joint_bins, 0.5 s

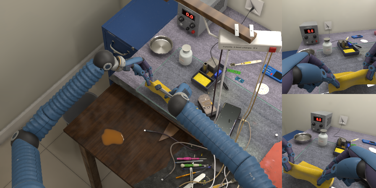R joints 102 9 -94 89 51 -56 110, 803 293 136, 4 56 -83, 100 -8 0, 0, tips 16 25 145, 15 43 143, 6 37 68, -9 36 57. L joints 43 49 -11 101 70 -71 41, 796 406 135, 9 -64 -77, -99 -13 0, 0, tips 17 -33 145, 16 -51 141, 7 -37 67, -9 -35 58. Torso joints 221. Camera -44 -324 1731, 40 37 -84, 65 -76 -2

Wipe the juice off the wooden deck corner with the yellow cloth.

126 124 127 156 88 109 171 0 128 128 128 128 128 128 128 128 128 128 128 128 93 145 157 149 146 142 112 0 128 128 128 128 128 128 128 128 128 128 128 128 128
